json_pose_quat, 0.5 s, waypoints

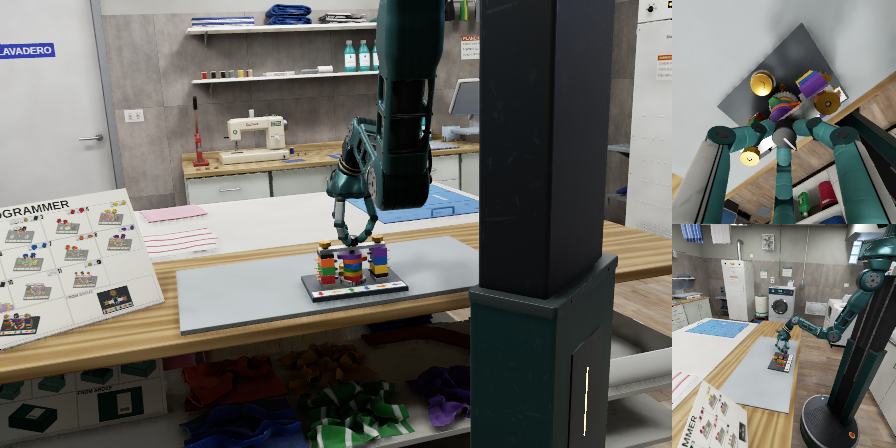R 421 -255 130, 0 2 -100, -95 31 0, 23, tips 0 -20 152, 18 10 151, -16 9 150. Base. Camera -400 743 473, 64 -74 -23, -76 -64 -5
{"arm": {"position": [0.421, -0.255, 0.130], "rotation": [0.005, -0.589, 0.808, 0.006], "gripper": 0.023, "thumb": [0.000, -0.020, 0.152], "index": [0.018, 0.010, 0.151], "middle": [-0.016, 0.009, 0.150]}, "base": [0.000, 0.000, 0.000]}

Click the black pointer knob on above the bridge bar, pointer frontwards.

{"arm": {"position": [0.418, -0.251, 0.150], "rotation": [0.005, -0.589, 0.808, 0.004], "gripper": 0.032, "thumb": [0.000, -0.027, 0.151], "index": [0.024, 0.013, 0.152], "middle": [-0.022, 0.012, 0.151]}}
